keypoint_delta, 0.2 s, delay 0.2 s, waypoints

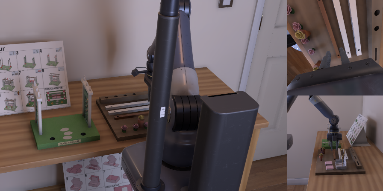R 107 932 1623, 0 100 0, -35 0 94, 30. Base. Camera 1021, 4 49 87, 100 -8 0

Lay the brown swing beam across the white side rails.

R502506501500500502500500502 B500500500
